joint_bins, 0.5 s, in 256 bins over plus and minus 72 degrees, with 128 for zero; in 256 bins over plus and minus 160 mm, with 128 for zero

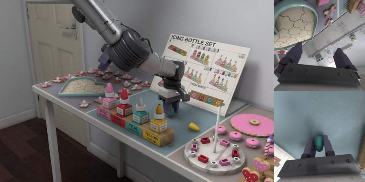R joints 43 20 -88 77 -132 68 -64, 435 -74 31, 0 0 -100, -78 -63 0, 26. L joints -21 45 -30 122 75 -80 34, 114 181 140, -50 -59 -64, 19 -79 59, 94. Torso joints 692. Base. Camera 363 -1196 570, -6 92 -38, 100 6 0

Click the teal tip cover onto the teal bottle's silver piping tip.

140 149 127 174 135 148 126 47 128 128 128 128 128 128 128 255 128 128 128 128
